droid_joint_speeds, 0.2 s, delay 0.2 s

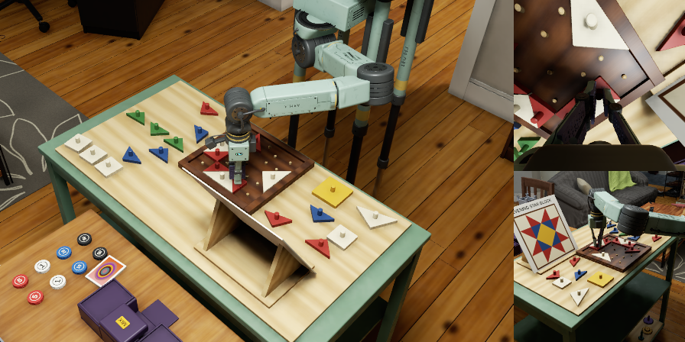R joints -70 106 88 108 74 86 3, 681 116 878, 0 0 -100, 66 75 0, 10. Torso joints 619. Base. Camera 1541 945 2038, -54 -48 -69, -68 73 3

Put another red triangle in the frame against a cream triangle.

[0.00, -0.01, 0.01, 0.00, 0.01, -0.01, 0.00, 0.80, 0.001, 0.000, 0.000, 0.00]
